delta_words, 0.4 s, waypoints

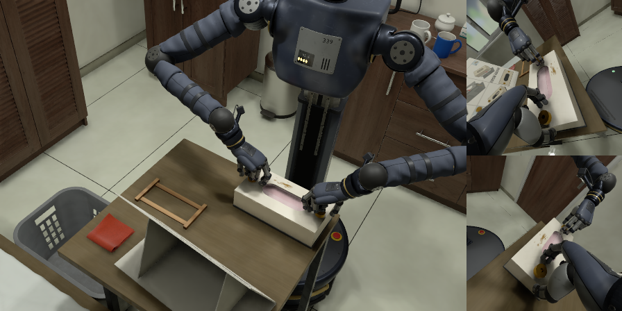R 118 1098 1071, 0 100 0, 92 0 -40, 51, tips 14 14 124, 24 79 125, 6 79 125, -10 41 62, -22 39 57. L 318 1099 946, 0 100 0, 95 0 -33, 50, tips 16 -14 124, 24 -79 125, 6 -80 125, -10 -41 63, -21 -39 57. Base. Camera 1974, 4 69 73, 100 -5 0

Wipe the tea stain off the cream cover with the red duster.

R up 13 cw 1 open 1t500500500i500500500m499500500r500500503l500500501 L up 4 away 1 cw 1 open 1t500500500i499499500m500500500r500500503l500500501 B500500500
